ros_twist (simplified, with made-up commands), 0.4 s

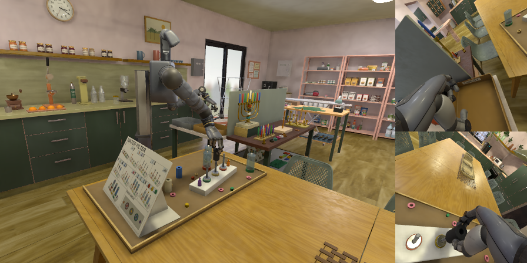R 327 -487 952, 3 0 -100, 34 -94 1, 29, tips 15 24 124, 24 67 126, 6 68 125, -10 42 56, -22 42 51. L 460 320 1018, 0 0 -100, -86 51 0, 28, tips 16 -17 107, 16 -77 108, 6 -44 74, -10 -41 66, -21 -39 59. Base. Camera 55 -1550 1361, 14 95 -27, 99 -14 3

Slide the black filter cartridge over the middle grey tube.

right_twist: {linear: {x: 0.000, y: -0.002, z: -0.116}, angular: {x: 0.00, y: 0.00, z: 0.00}}
right_gripper: {position: 0.014}
right_thumb: {thumb_x: 0.000, thumb_y: 0.000, thumb_z: 0.000}
right_index: {index_x: 0.000, index_y: 0.000, index_z: 0.000}
right_middle: {middle_x: 0.000, middle_y: 0.000, middle_z: 0.000}
right_ring: {ring_x: 0.000, ring_y: 0.000, ring_z: 0.000}
right_little: {little_x: 0.000, little_y: 0.000, little_z: 0.000}
left_twist: {linear: {x: 0.000, y: 0.000, z: 0.000}, angular: {x: 0.00, y: 0.00, z: 0.00}}
left_gripper: {position: 0.028}
left_thumb: {thumb_x: 0.000, thumb_y: 0.000, thumb_z: 0.000}
left_index: {index_x: 0.000, index_y: 0.000, index_z: 0.000}
left_middle: {middle_x: 0.000, middle_y: 0.000, middle_z: 0.000}
left_ring: {ring_x: 0.000, ring_y: 0.000, ring_z: 0.000}
left_little: {little_x: 0.000, little_y: 0.000, little_z: 0.000}
cmd_vel: {linear: {x: 0.000, y: 0.000}, angular: {z: 0.000}}
